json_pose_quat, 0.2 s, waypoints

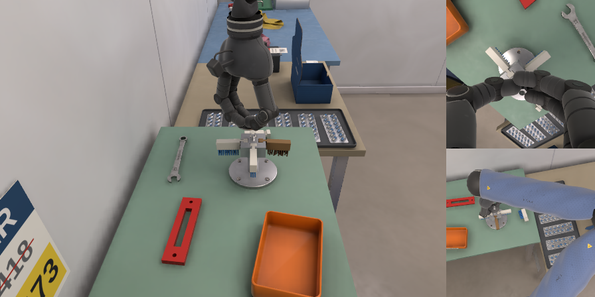R 581 -446 1015, 0 1 -100, 42 -91 -1, 0, tips 0 -11 160, 15 -1 157, -15 16 163. Base. Camera 767 70 1360, -20 -78 -59, -96 29 -5
{"arm": {"position": [0.581, -0.446, 1.015], "rotation": [0.004, -0.976, -0.216, -0.001], "gripper": 0.000, "thumb": [0.000, -0.011, 0.160], "index": [0.015, -0.001, 0.157], "middle": [-0.015, 0.016, 0.163]}, "base": [0.000, 0.000, 0.000]}

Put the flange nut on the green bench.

{"arm": {"position": [0.627, -0.493, 1.019], "rotation": [0.002, -0.996, 0.093, 0.000], "thumb": [0.000, 0.008, 0.147], "index": [0.015, -0.010, 0.151], "middle": [-0.015, -0.009, 0.147]}, "base": [0.000, 0.000, -0.001]}
